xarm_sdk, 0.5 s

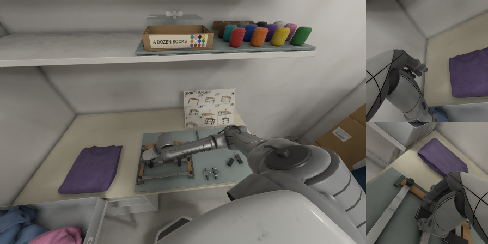R 507 -27 817, 0 0 -100, 39 92 0, 19, tips 16 33 134, 26 68 135, 6 69 135, -12 47 60. L 496 450 1171, 0 0 -100, -100 0 0, 104, tips 9 10 133, 25 -112 135, 6 -113 135, -11 -113 131. Base. Head -29 46. Camera 125 -37 1535, 61 -34 -72, -48 -88 0
right.set_servo_cartesian([507.1, -27.1, 816.6, 179.9, 0.1, 157.2])
right.set_gripper_position(153)
right.move_thumb(15.8, 33.5, 134.0)
right.move_index(25.5, 68.0, 135.2)
right.move_middle(6.5, 68.6, 134.7)
right.move_ring(-11.6, 47.1, 60.0)
left.set_servo_cartesian([495.6, 450.1, 1171.2, 179.9, -0.1, -90.0])
left.set_gripper_position(850)
left.move_thumb(8.8, 9.9, 133.1)
left.move_index(24.9, -112.5, 134.8)
left.move_middle(6.5, -112.6, 135.3)
left.move_ring(-11.4, -113.3, 131.3)
base.move(0.0, 0.0, 0.0)
head.move(-28.6, 45.7)

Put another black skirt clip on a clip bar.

right.set_servo_cartesian([506.7, -28.1, 800.3, 179.1, -0.7, 157.2])
right.set_gripper_position(32)
right.move_thumb(14.8, 54.5, 127.0)
right.move_index(23.9, 57.8, 132.0)
right.move_middle(6.1, 59.9, 131.3)
right.move_ring(-11.1, 46.4, 60.4)
left.set_servo_cartesian([495.5, 449.9, 1171.3, 179.9, -0.1, -90.0])
base.move(-0.1, 0.0, 0.0)
